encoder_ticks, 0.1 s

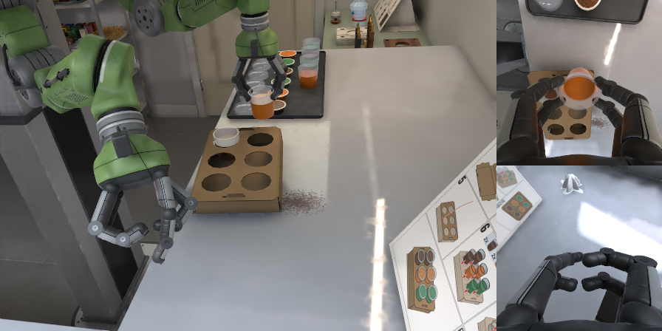R joints 36 -34 56 90 139 83 -91, 411 -529 181, 35 -61 -71, -87 -50 0, 0, tips 0 0 147, 18 11 108, -18 11 108, -18 -11 108. L joints -26 -7 51 70 116 152 -35, 457 18 140, 1 1 -100, 100 5 1, 43, tips 19 30 146, 18 -30 146, -18 -30 146, -18 30 146. Torso joints 825. Base. Camera 618 -856 545, -20 80 -56, 98 17 -9
2462,1657,2689,3070,3625,2994,1017,0,0,0,147,18,11,108,-18,11,108,-18,-11,108,1755,1967,2633,2847,3368,3776,1652,43,19,30,146,18,-30,146,-18,-30,146,-18,30,146,825,0,0,2048

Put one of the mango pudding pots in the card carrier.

2462,1657,2689,3070,3626,2994,1017,0,0,0,147,18,11,109,-18,11,108,-18,-11,108,1657,1988,2600,2860,3362,3788,1750,28,18,15,142,18,-9,140,-18,-10,140,-18,9,140,825,0,0,2048
